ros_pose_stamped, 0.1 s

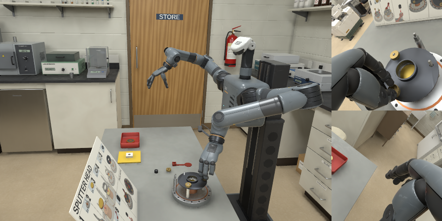R 518 -273 291, 1 -1 -100, 100 0 1, 96, tips 17 -13 122, 29 106 123, 6 107 125, -18 107 121. L 375 469 96, 1 0 -100, -55 -83 0, 4, tips 20 -38 123, 25 -61 125, 6 -57 125, -13 -40 67. Base. Camera 638 1342 681, -10 -94 -33, -99 10 2
right_pose: {position: {x: 0.5184, y: -0.2734, z: 0.2913}, orientation: {x: 0.707, y: 0.708, z: 0.000, w: 0.004}}
right_gripper: {position: 0.0960}
right_thumb: {thumb_x: 0.0168, thumb_y: -0.0127, thumb_z: 0.1219}
right_index: {index_x: 0.0291, index_y: 0.1060, index_z: 0.1235}
right_middle: {middle_x: 0.0056, middle_y: 0.1070, middle_z: 0.1246}
right_ring: {ring_x: -0.0180, ring_y: 0.1068, ring_z: 0.1211}
left_pose: {position: {x: 0.3749, y: 0.4688, z: 0.0959}, orientation: {x: 0.958, y: -0.288, z: 0.004, w: 0.000}}
left_gripper: {position: 0.0044}
left_thumb: {thumb_x: 0.0200, thumb_y: -0.0380, thumb_z: 0.1232}
left_index: {index_x: 0.0247, index_y: -0.0606, index_z: 0.1253}
left_middle: {middle_x: 0.0056, middle_y: -0.0571, middle_z: 0.1247}
left_ring: {ring_x: -0.0131, ring_y: -0.0404, ring_z: 0.0667}
base: {forward: 0.0000, left: 0.0000, turn_left: 0.000}

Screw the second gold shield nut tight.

right_pose: {position: {x: 0.5210, y: -0.2724, z: 0.2903}, orientation: {x: 0.707, y: 0.708, z: -0.001, w: 0.004}}
left_pose: {position: {x: 0.3755, y: 0.4690, z: 0.0933}, orientation: {x: 0.886, y: -0.464, z: 0.003, w: 0.000}}
left_gripper: {position: 0.0057}
left_thumb: {thumb_x: 0.0156, thumb_y: -0.0357, thumb_z: 0.1235}
left_index: {index_x: 0.0246, index_y: -0.0588, index_z: 0.1251}
left_middle: {middle_x: 0.0056, middle_y: -0.0569, middle_z: 0.1248}
left_ring: {ring_x: -0.0132, ring_y: -0.0403, ring_z: 0.0666}
